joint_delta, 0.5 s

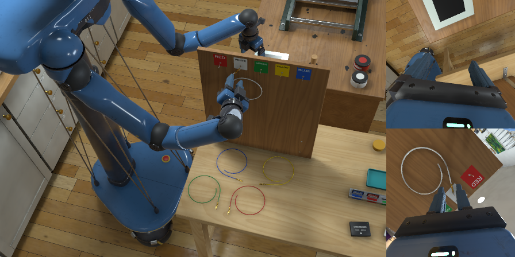R joints 2 40 91 89 -111 -11, 553 -19 508, -23 94 -25, -79 -3 62, 28. L joints 22 16 100 0 -111 -139, 505 385 181, 8 2 -100, 88 -47 6, 94. Torso joints 771. Camera 873 -980 1783, -26 49 -83, 94 33 -9

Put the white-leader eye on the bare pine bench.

R495501497499500498500
